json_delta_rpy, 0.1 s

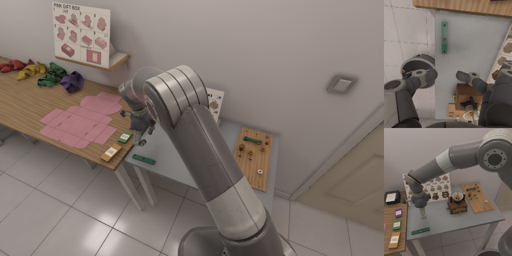R 595 336 206, 1 -1 -100, 92 -40 2, 39, tips 0 -35 159, 30 122 159, 0 28 160, -30 124 157. Base. Camera 19 152 900, 67 -4 -74, -6 -100 0

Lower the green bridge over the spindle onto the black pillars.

{"arm": {"position": {"x": 1.1, "y": 7.2, "z": -22.1}, "rotation": {"roll": 0.1, "pitch": 0.4, "yaw": -0.1}, "grip": 0.23, "thumb": {"thumb_x": 0.0, "thumb_y": -0.8, "thumb_z": 2.1}}}
